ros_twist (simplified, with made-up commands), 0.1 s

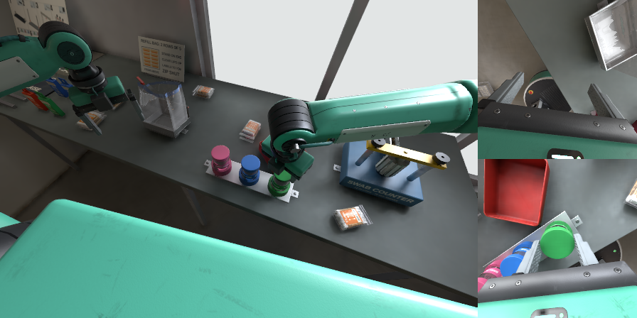R 416 -37 105, 20 -13 -97, -53 -85 0, 55. L 433 451 158, 0 0 -100, 69 -72 0, 110. Base. Camera 125 20 539, 57 14 -81, 24 -97 0

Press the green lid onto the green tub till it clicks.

right_twist: {linear: {x: 0.010, y: -0.006, z: -0.014}, angular: {x: 0.12, y: 0.22, z: 0.00}}
right_gripper: {position: 0.049}
left_twist: {linear: {x: 0.000, y: 0.000, z: 0.000}, angular: {x: 0.00, y: 0.00, z: 0.00}}
left_gripper: {position: 0.110}
cmd_vel: {linear: {x: 0.000, y: 0.000}, angular: {z: 0.00}}
